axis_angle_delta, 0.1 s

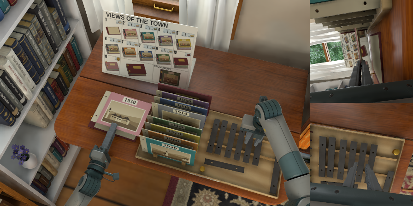R 360 -690 53, 0 1 -100, -59 -80 -1, 27. L 609 -184 64, 80 -60 0, 0 0 -100, 4. Base. Camera -27 -204 1305, 48 -12 -87, -32 -94 -4

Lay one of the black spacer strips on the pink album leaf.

right position: 0.0 0.0 -0.2; rotation: -0.92 0.38 0.05 0.5
left position: 0.0 0.0 0.0; rotation: -0.75 -0.66 -0.09 0.2; gripper: 0.0
base: 0.0 0.0 0.0
